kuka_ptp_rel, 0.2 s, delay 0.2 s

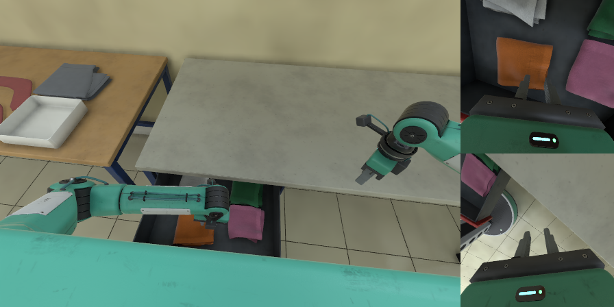R joints 44 67 -50 125 75 -96 3, 446 -342 964, 0 0 -100, 75 -66 0, 29. L joints 38 30 -88 111 39 -95 86, 349 109 710, -2 20 -98, 5 -98 -20, 31. Torso joints 689. Base. Head 6 54. Camera 127 6 1470, 58 6 -81, 10 -100 0

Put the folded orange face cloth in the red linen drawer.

L: PTP_REL {A1 -0.66, A2 -0.82, A3 -0.40, A4 -2.08, A5 -0.87, A6 0.80, A7 -0.18}
